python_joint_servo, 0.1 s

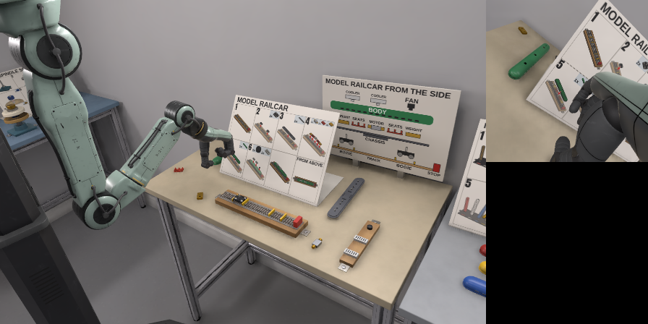R joints -4 -9 132 1 -86 -4, 481 50 107, 0 -3 -100, 99 14 0, 29, tips 22 23 129, 22 90 130, 8 52 89, -13 48 79. Torso joints 728. Base. Camera -63 -879 723, 49 71 -51, 78 -62 -12
arm.servo_j([-0.078, -0.155, 2.297, 0.011, -1.498, -0.073])
arm.gripper.move(0.029)
arm.move_thumb(0.022, 0.023, 0.129)
arm.move_index(0.022, 0.090, 0.130)
arm.move_middle(0.008, 0.052, 0.089)
arm.move_ring(-0.013, 0.048, 0.079)
torso.move(0.728)
base.move(0.000, 0.000, 0.000)

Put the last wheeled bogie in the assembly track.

arm.servo_j([-0.242, -0.089, 2.282, -0.103, -1.556, 0.082])
arm.move_index(0.021, 0.089, 0.130)
arm.move_ring(-0.013, 0.048, 0.080)
